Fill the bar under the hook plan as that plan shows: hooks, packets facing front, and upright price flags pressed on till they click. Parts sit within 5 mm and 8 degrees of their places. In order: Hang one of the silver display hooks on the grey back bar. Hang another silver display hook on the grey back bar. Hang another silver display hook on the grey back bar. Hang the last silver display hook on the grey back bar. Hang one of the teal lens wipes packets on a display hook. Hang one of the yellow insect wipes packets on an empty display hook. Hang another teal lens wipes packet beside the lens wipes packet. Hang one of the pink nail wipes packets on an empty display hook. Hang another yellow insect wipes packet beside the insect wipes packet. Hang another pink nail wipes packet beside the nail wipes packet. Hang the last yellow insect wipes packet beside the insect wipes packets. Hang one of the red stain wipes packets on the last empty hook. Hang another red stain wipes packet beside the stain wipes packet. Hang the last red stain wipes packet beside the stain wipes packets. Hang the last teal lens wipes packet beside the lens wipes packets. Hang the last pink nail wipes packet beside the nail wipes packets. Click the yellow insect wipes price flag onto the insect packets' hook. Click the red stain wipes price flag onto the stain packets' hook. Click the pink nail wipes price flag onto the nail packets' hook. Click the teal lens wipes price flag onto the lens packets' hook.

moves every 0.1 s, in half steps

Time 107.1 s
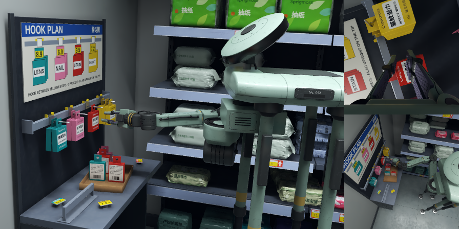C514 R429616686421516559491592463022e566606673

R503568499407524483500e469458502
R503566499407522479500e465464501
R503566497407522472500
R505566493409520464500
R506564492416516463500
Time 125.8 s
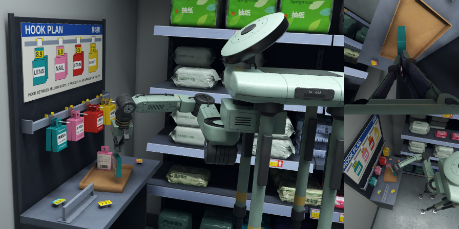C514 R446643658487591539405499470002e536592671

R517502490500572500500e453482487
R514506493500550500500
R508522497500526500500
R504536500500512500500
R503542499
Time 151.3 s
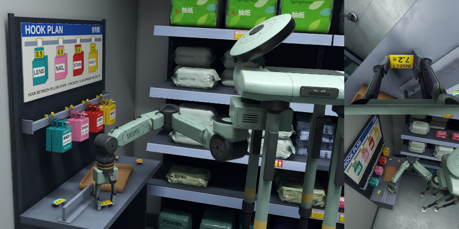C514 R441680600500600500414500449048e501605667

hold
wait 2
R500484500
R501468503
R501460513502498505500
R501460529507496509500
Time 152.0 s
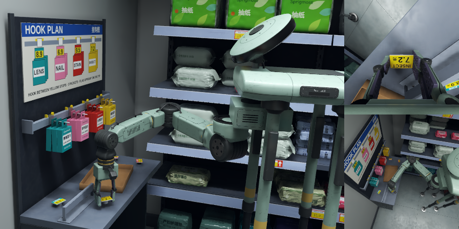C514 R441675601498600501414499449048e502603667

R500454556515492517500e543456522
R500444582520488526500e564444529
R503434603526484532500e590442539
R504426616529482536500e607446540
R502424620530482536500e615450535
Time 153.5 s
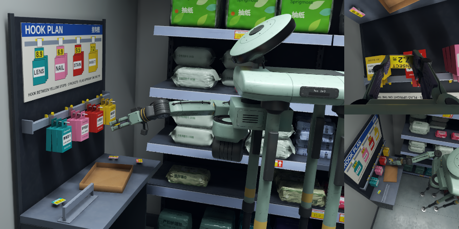C514 R442620684415539535458488410048e582600683

R505426614530482538500
R504430610527482535500
R503438597524484531500
R502452572518490525500
R502472542510494517500
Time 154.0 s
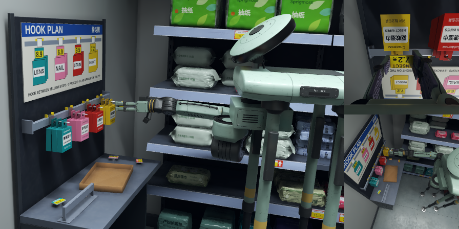C514 R443603710404506527473499404048e591609681

R500486522
hold
R500500500500500500500
hold
R497500501
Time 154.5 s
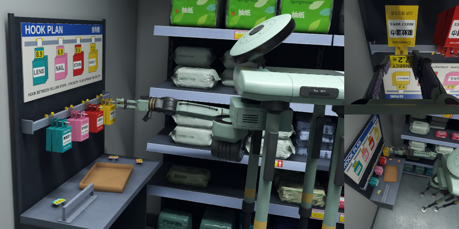C514 R443601712403502526474500403048e591611681

R486502503499500502500
R474502505501500503500
R471502507
R473500508
R478500506
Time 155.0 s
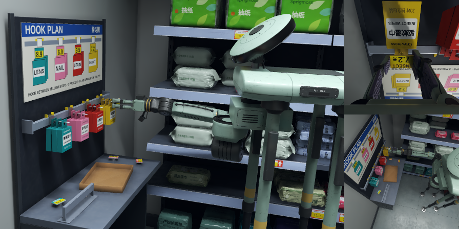C514 R437602714403501526474500403048e585613683

R483502504
R490502502
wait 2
R500502500
R503502499
R503500497
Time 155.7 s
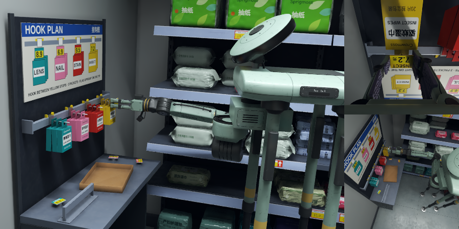C514 R436602714403500526474500403048e583614684

hold
hold
R501502498500500500511
hold
R500500500
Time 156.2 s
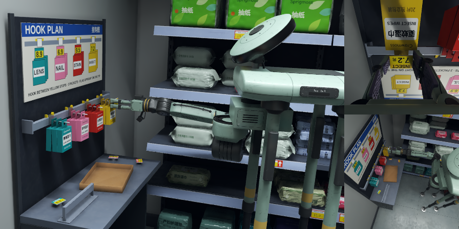C514 R436602714403501526474500403052e583614684

R503498499
R515500495
R529502493
R540508493500504496500e536486487
R542516493500508489503
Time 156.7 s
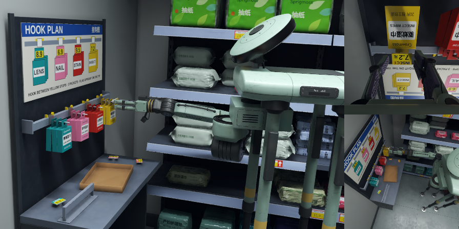C514 R442603713404503528472501404059e588613682

R537534500503516477500
R528556510501524466500
R525582517501530446500
R528604520499532430500
R536614523496524416500e438366487
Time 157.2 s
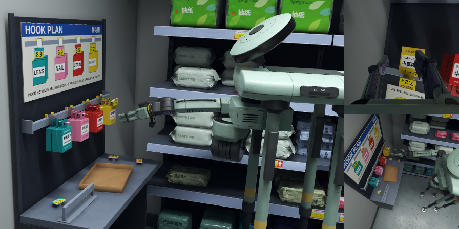C514 R450622716422540548455519412062e589593679

R543620527488514408500e426428502
R543620522479498409500e422500522
R541622517470484412500e412528530
R541624515462472415500e403538529
R538616513459464427500e397542524
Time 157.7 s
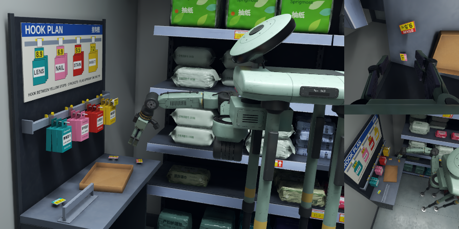C514 R461653722472592528485525404062e569589683

R534604512458462439500e401552520
R527584509463466454500e410550513
R521558507474476470500
R513540505482484480500
R507518505493492491500
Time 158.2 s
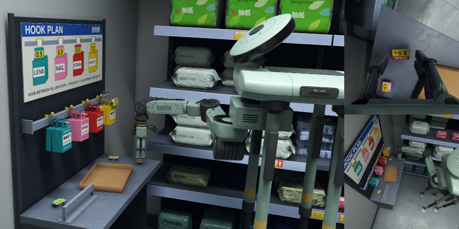C514 R466670724499600500513500401062e549601686

hold
R502500501
R500500500500500500500
hold
hold
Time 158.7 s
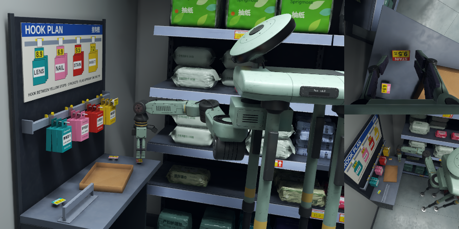C514 R466670724500600500513500401062e548601686

R497520501
R495540502500498500500
R495552502
R497546501502498501460
R500530500502500501460
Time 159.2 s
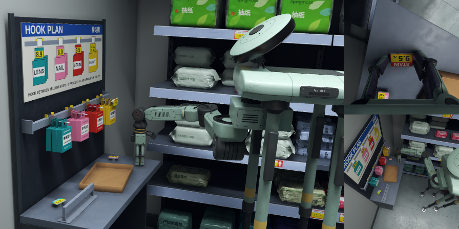C514 R466680725500600500514500401061e547607687

R502512501500500500460e498496499
R500502500500500500460e496496500
R500500500500500500460e498494499
R500500500500500500490
R500500500500500500490
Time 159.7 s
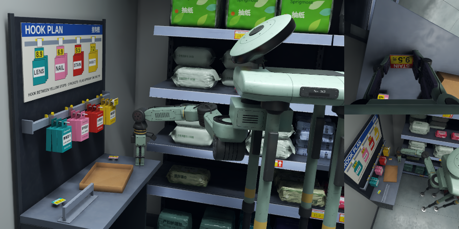C514 R466680725500600500514500401048e547606686

R500500500500500500490
hold
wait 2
R500484500
R499466497
R493452491501502509500
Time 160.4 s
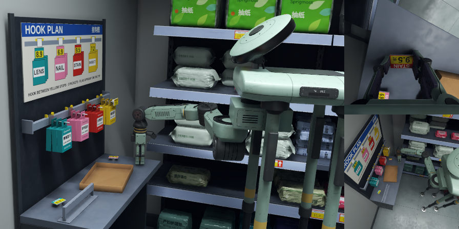C514 R466677724500600500514500401048e547605686

R485446479502504520500
R472434463503508536500
R461418447503510549500e592482497
R452400433503512562500e607488492
R448390427504512569500e607498488
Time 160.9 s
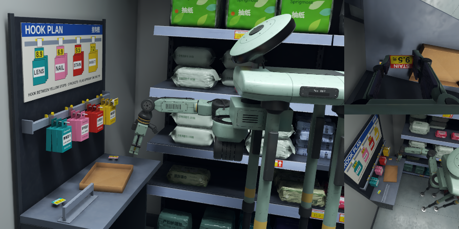C514 R458658714467594505506507400048e565600686

R445386423502514572500e599510485
R443384422504514575500e582516484
R444384425504514573500
R446386426505514571500
R445384423505512571500
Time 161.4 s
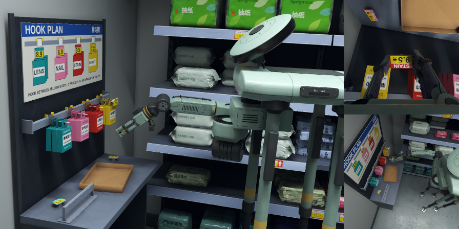C514 R444629694419557515487509401048e584603683

R446386421505512571500
R452392428504512569500
R459402437504512562500
R470428457502508546500
R480456474501506529500
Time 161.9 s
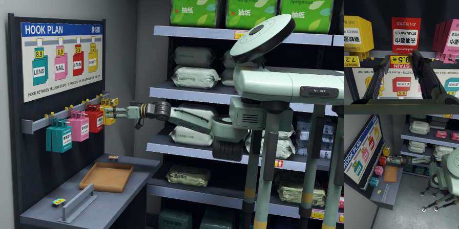C514 R434604677403508525475501403048e574632684

R491480490500504515500
hold
hold
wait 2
R498502499
hold
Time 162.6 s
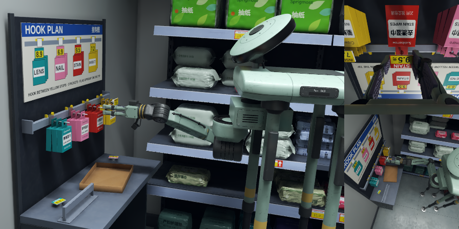C514 R433602676404502526474500404048e571638683

hold
hold
R486500503501498498500
R474500506
R468500509
R475500509
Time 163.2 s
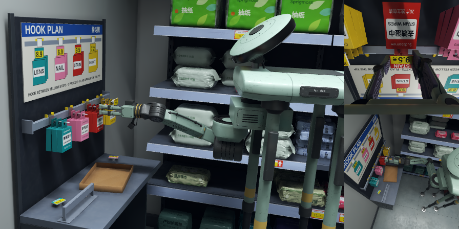C514 R428602677403502525475500403048e567637684

R480500507e483494504
R483500504e488494504
R490500502e493496501
hold
hold
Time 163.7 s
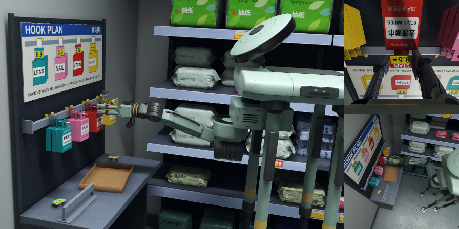C514 R426601678403502526474500403048e565636685

hold
R498502499
R503502499
hold
hold
R501502498501500498511
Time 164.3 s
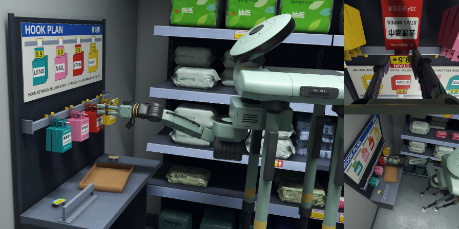C514 R426601678403502526474500403048e565636684

R498502499
hold
R502498501
R515498495
R529500493
